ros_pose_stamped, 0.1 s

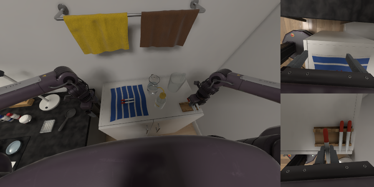R 379 -416 428, 0 0 -100, 10 -100 0, 13. L 417 259 473, 0 0 -100, 100 0 0, 110. Base. Camera 125 -9 1045, 54 -6 -84, -11 -99 0
right_pose: {position: {x: 0.3794, y: -0.4158, z: 0.4284}, orientation: {x: -0.999, y: -0.049, z: -0.001, w: 0.001}}
right_gripper: {position: 0.0129}
left_pose: {position: {x: 0.4170, y: 0.2591, z: 0.4728}, orientation: {x: -0.709, y: -0.706, z: 0.002, w: 0.000}}
left_gripper: {position: 0.1100}
base: {forward: 0.0000, left: 0.0000, turn_left: 0.000}

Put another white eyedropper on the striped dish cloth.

right_pose: {position: {x: 0.3553, y: -0.3792, z: 0.4436}, orientation: {x: -0.996, y: -0.093, z: -0.001, w: 0.002}}
right_gripper: {position: 0.0103}
left_pose: {position: {x: 0.4171, y: 0.2595, z: 0.4726}, orientation: {x: -0.709, y: -0.706, z: 0.002, w: 0.000}}
base: {forward: -0.0001, left: 0.0000, turn_left: 0.000}
